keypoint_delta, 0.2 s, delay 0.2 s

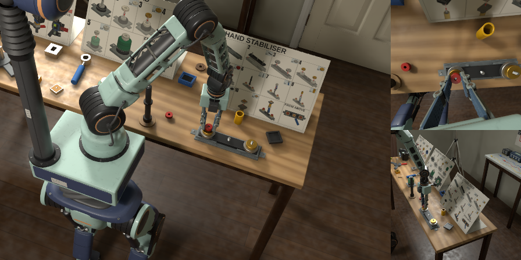R 196 1352 1125, 0 100 1, 99 0 -14, 27. Base. Camera 1425, 8 77 63, 99 -11 0

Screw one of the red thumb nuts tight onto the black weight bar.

R500501501537500509462500487 B500500500
